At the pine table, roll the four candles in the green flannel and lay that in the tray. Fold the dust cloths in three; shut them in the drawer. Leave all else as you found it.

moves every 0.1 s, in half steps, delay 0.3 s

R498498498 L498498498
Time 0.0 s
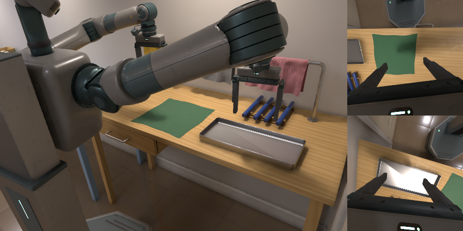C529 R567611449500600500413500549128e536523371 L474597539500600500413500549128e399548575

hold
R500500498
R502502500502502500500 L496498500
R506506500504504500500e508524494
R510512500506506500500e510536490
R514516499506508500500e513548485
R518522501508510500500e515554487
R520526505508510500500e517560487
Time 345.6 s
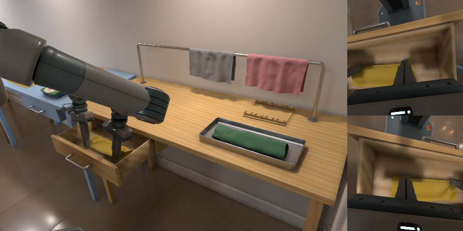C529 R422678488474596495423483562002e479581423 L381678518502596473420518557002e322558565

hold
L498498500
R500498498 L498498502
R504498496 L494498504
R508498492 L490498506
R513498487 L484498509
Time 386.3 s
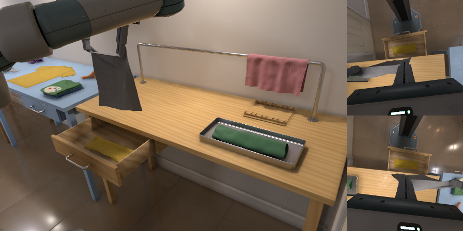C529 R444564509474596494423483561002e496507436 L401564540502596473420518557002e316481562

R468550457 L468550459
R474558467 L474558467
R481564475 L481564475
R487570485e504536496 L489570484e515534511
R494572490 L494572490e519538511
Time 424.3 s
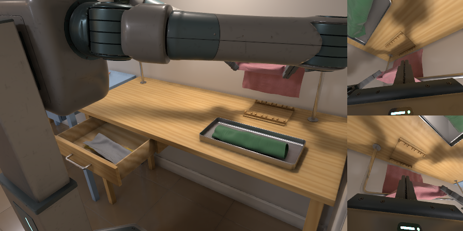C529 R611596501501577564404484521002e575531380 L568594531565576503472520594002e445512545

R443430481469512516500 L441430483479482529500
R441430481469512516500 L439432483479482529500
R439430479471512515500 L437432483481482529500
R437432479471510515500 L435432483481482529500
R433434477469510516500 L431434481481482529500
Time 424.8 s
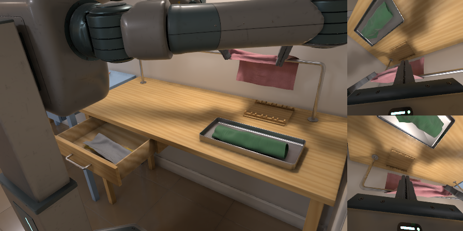C529 R601581497496589545408480533002e576520385 L557580527548588498457526586002e443500545

R431438475469510516500 L429438479481482529500e494460492
R427442473469512516500 L425444476481484531500e492466494
R424448470469512516500 L421448472481482531500e490470496
R420456464469512516500 L414456466481482531500e486480503
R414464460469510516500 L408464464481482529500e480480507
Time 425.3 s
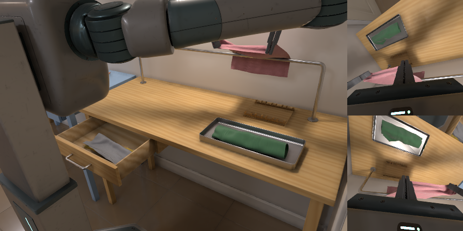C529 R588568493489596526413478544002e576512392 L544567523530595491441526576002e440492545

R404470463471510513500 L398472469481484529500e469480516
R394478471473510513500 L389478477483486527500
R389484485479508511500 L384486494487488523500
R388492501482506509500 L384492508491490516500
R393498513488504505500e494486544 L389500521495492512500
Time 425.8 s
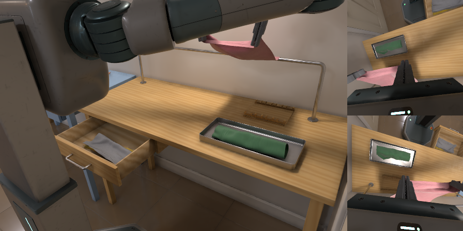C529 R572559486480598507419479555002e576506398 L527558516513597480427523565002e435485546

R397502521492504502500 L393504529496496510500
R401504527494502502500 L396508535
R403506531 L398508539e418500538
R404506535 L400510541e414498534
R404508539 L400510543e413500532
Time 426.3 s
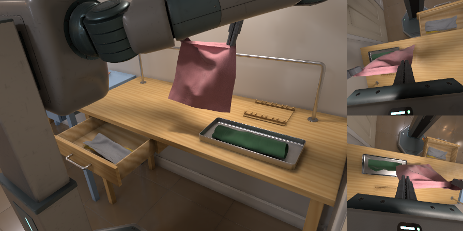C529 R549557486474597496423482561003e575502405 L505556517504596473421520558002e420482555

R404508539 L400512543e411506530
R406508539 L400512545e411510528
R406508539 L400512545e409510524
R408508536 L402512543
R419508532 L416510538502498502500
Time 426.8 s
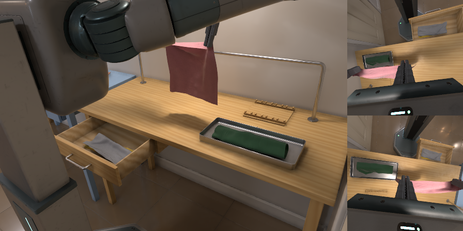C529 R530558493473596495423482561003e572500416 L486558524503596472421519558002e401482562

R437506523 L433508529
R463504514 L457504518
hold
L492502504502500504500
hold
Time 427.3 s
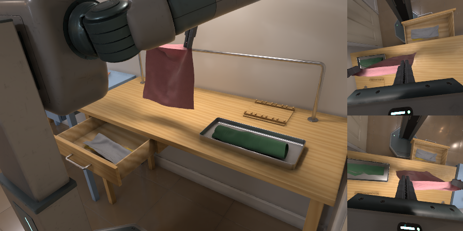C529 R512560501473596495423482561003e569499429 L468560532503596472420520557002e383485566

hold
hold
hold
hold
hold
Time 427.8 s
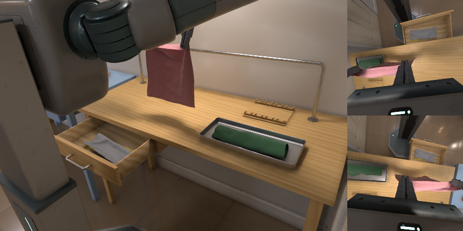C529 R510560502473596495423482561003e568499430 L466560533502596472420519557002e381485567

hold
B499501500
B495506500
B488515500
B480525500
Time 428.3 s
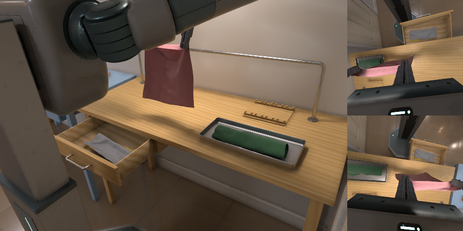C529 R509560502473596495423482561003e568499430 L466560533502596472420519557002e381485567

B472535500
R488496499 B466542500
B462548500
B459551500
B457554500
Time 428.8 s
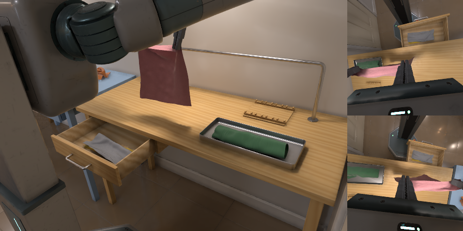C529 R499560501472596495423481561003e556499430 L455560533502596472420518558002e369485566

B457553500
B459551500
B462547500
B467542500
L500502502 B473534500
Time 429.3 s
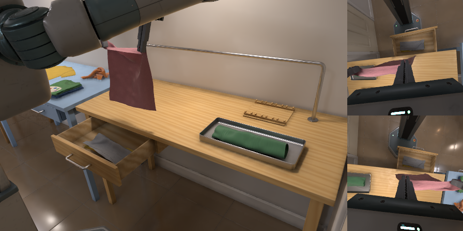C529 R464560500473596495423482561003e523499429 L421560532502596472420519557002e336485565

B480525500
B487516500
hold
hold
hold
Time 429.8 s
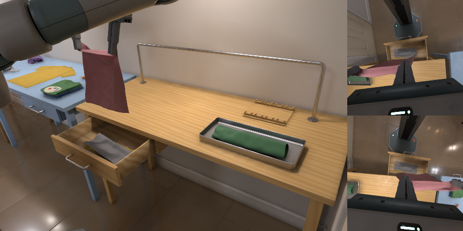C529 R438560500474596495423482561003e497499428 L394560531503596472420519557002e310485565

hold
hold
hold
hold
hold
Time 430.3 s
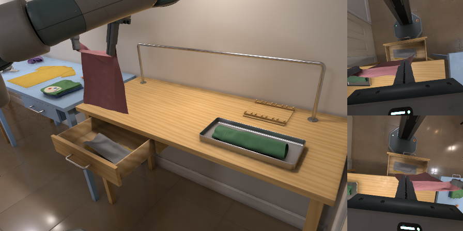C529 R438560500473596495423481561003e496499428 L394560531502596472420519557002e308485564

hold
hold
hold
hold
R498498498500500500500 L498498498500500500500
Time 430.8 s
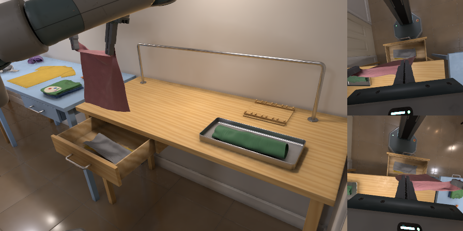C529 R437560499473596495423482561003e495499428 L393560531502596472420519557002e308485564

R498498498 L498498498
R498504498 L498504498
R498516496 L496516498
R498532494 L496530498
R498548494 L494546496
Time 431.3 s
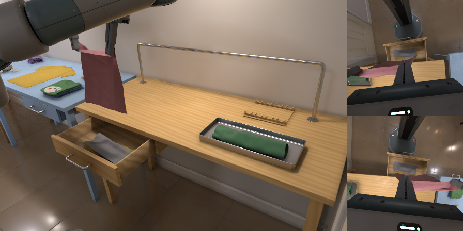C529 R437560500473596495423481561003e495499428 L393560531503596471421519557002e308485565

R496560494 L494558496
R496568492 L494566494
R496570492 L496566496e512528507
R496570494 L496568494
R498570494 L496566496
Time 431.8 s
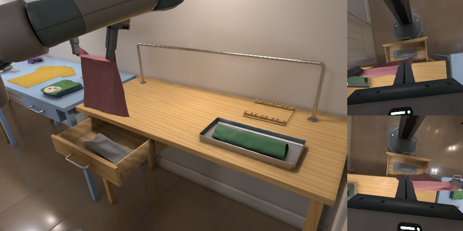C529 R436566499473596495423481561002e496503428 L393566530502596471421519557002e308489566

R498570496e502536506 L498568496
R500572498 L498568500
R498572498 L498568500
R498568498 L498562500
R498556498 L498552498
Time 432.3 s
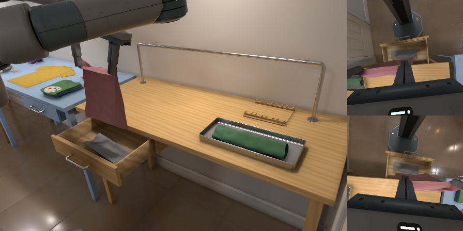C529 R435581498473596495423482561002e497511429 L392579529502596471420519557002e310495567

R500540498 L498538498
R500522498 L498522498
hold
L498504500
hold
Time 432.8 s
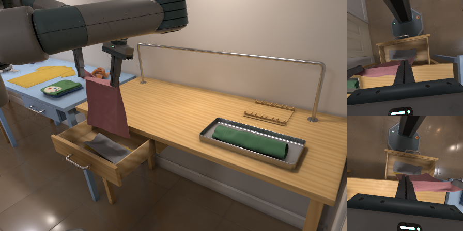C529 R435593498473596495423482561002e497517429 L392591529502596471420519557002e312502569

hold
hold
hold
hold
hold
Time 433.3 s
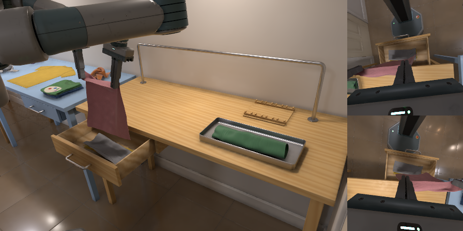C529 R435594498473596495423482561002e497518429 L392592529502596471420519557002e312502569

hold
hold
hold
hold
hold
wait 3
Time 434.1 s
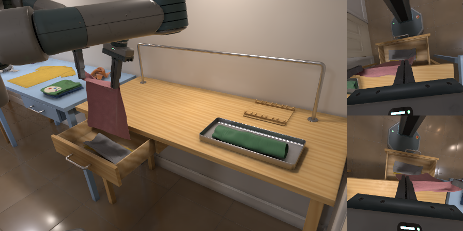C529 R435595498473596495423482561002e497518429 L392593529502596471420519557002e312502569

hold
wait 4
R502504500 L502506500
R506510502 L506514502e514504499
R508516504 L508524506
R508522506 L508528508
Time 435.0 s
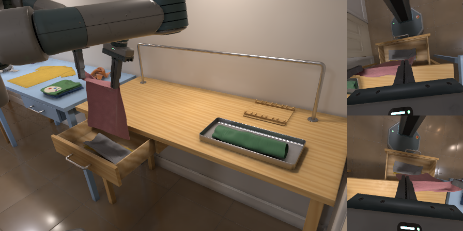C529 R435595498473596495423482561002e497518429 L392593529502596471420519557002e312502569

R506524508 L506532508
R504526508 L504534508
R502526506 L502534506
R502528502 L502532504
R500526500 L500528500
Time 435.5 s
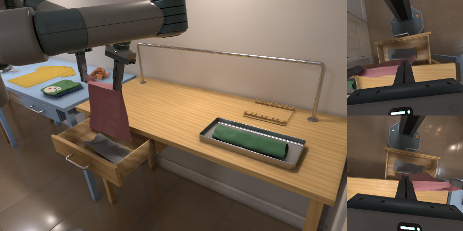C529 R437598499473596495423482561002e497520430 L394597530502596471420519557002e314504569

R498524496 L498524498
R496522492 L496522494
R489520488e500508500 L491520488
R483518477e500506498 L481520477
R474518467 L472520465
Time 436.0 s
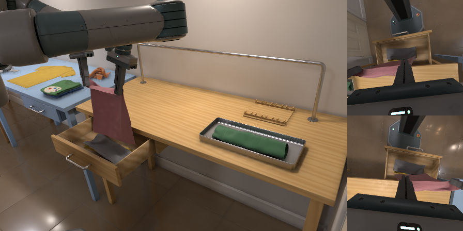C529 R437603500473596495423482561002e497523431 L395603530502596471420519557002e316508569

R466522456 L466522458
R462526450 L462526452e496506500
R461532448 L462530450
R462536450e502522492 L462536450
R464540454 L464540454
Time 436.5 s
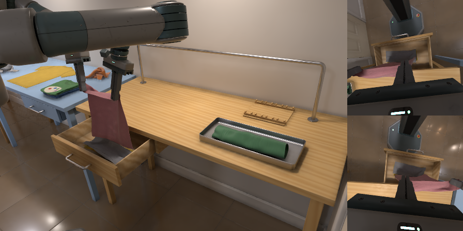C529 R433607494473596495423482561002e497524429 L390607525502596472420519557002e315510570

R466542458 L466544458
R470546461 L468546461
R472544465 L472546465
R481534475 L481534475
hold
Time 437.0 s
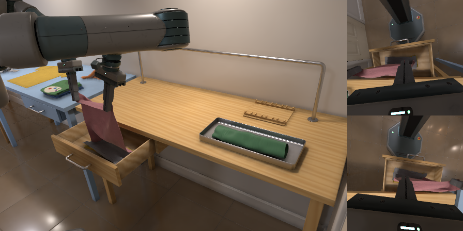C529 R426615485473596495423482561002e498529427 L383615515502596472420519557002e314512570

R496506494
hold
hold
hold
hold
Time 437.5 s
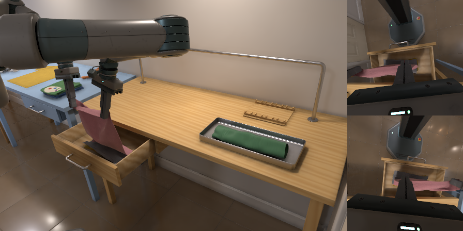C529 R423620481473596495423482561002e498533426 L380620512502596472420519557002e314516570

hold
hold
hold
hold
R494512492 L494512492
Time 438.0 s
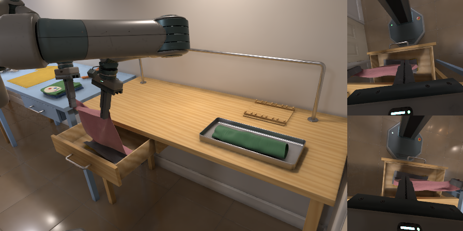C529 R423620481473596495423482561002e498533426 L380620512502596471420519557002e314517570

R489522486 L489522486
R485532481 L485532481
R485534481 L485534481
R485534481 L487534483
R487532485 L487532485e510518500
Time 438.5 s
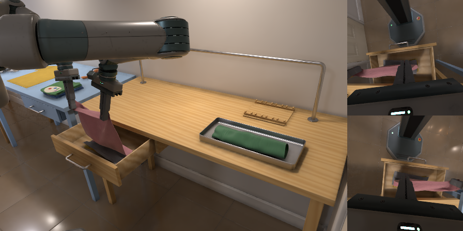C529 R422622480473596495423482561002e498534426 L380622510502596472420519557002e315518570

R491522488 L491522488
R494512494 L494512494
L498504496
hold
hold
